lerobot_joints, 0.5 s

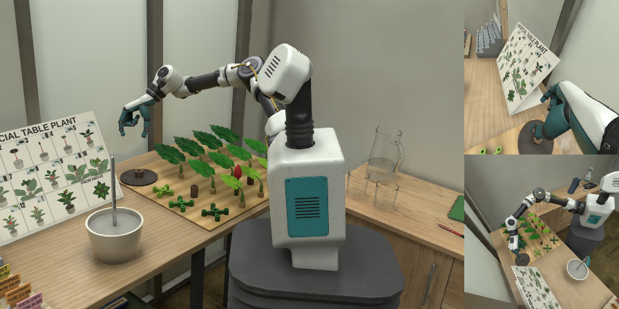R joints -24 118 69 -5 48 133, 555 -465 193, 0 38 -93, 99 13 5, 35, tips 15 12 124, 15 80 125, 6 44 75, -10 40 66, -22 39 60. Torso joints 221. Base. Camera 155 1092 823, 4 -92 -40, -100 -7 6
{"j1.pos": -24.1, "j2.pos": 117.9, "j3.pos": 69.2, "j4.pos": -5.3, "j5.pos": 48.3, "j6.pos": 133.2, "grip.pos": 36, "thumb_x.pos": 15.3, "thumb_y.pos": 12.2, "thumb_z.pos": 124.4, "index_x.pos": 15.4, "index_y.pos": 79.8, "index_z.pos": 125.2, "middle_x.pos": 6.0, "middle_y.pos": 43.8, "middle_z.pos": 74.6, "ring_x.pos": -9.8, "ring_y.pos": 40.5, "ring_z.pos": 66.3, "little_x.pos": -21.7, "little_y.pos": 39.2, "little_z.pos": 60.1, "t1.pos": 221.2, "forward.pos": 0.0, "left.pos": 0.0, "turn_left.pos": 0.0}

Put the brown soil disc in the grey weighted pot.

{"j1.pos": -42.6, "j2.pos": 117.7, "j3.pos": 63.9, "j4.pos": 11.6, "j5.pos": 47.0, "j6.pos": 115.2, "grip.pos": 28, "thumb_x.pos": 14.6, "thumb_y.pos": 17.9, "thumb_z.pos": 124.5, "index_x.pos": 15.4, "index_y.pos": 75.4, "index_z.pos": 125.2, "middle_x.pos": 6.0, "middle_y.pos": 42.8, "middle_z.pos": 74.6, "ring_x.pos": -9.8, "ring_y.pos": 39.5, "ring_z.pos": 66.3, "little_x.pos": -20.7, "little_y.pos": 39.2, "little_z.pos": 60.1, "t1.pos": 221.2, "forward.pos": 0.0, "left.pos": -0.1, "turn_left.pos": 0.0}
